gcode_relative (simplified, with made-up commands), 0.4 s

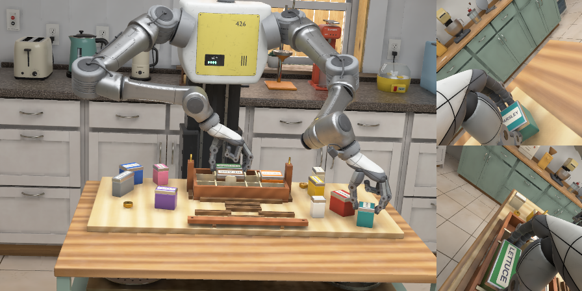R 499 -52 80, -2 2 -100, 14 99 2, 78, tips 11 3 134, 26 97 135, 7 97 135, -11 46 60. L 826 266 70, 0 0 -100, -41 -91 0, 39, tips 14 -22 134, 26 -77 136, 7 -77 136, -11 -44 69. Base. Camera 2474 -485 715, -94 19 -27, 18 98 5

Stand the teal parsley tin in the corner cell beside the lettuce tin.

T1 G91 G1 X-0.4 Y0.3 Z3.0 A0.0 B0.0 C0.0 S82.3
T1 M100 (thumb) 0.2 -5.6 -0.2
T1 M100 (index) 0.1 3.8 -0.1
T1 M100 (middle) 0.1 3.8 0.0
T2 G91 G1 X-3.3 Y-3.5 Z35.6 A0.0 B0.0 C-0.5 S24.3
T2 M100 (thumb) 0.1 -2.1 -0.4
T2 M100 (index) -0.2 2.6 -0.3
T2 M100 (middle) -0.1 2.7 -0.6
T2 M100 (ring) 0.0 -0.1 -4.4
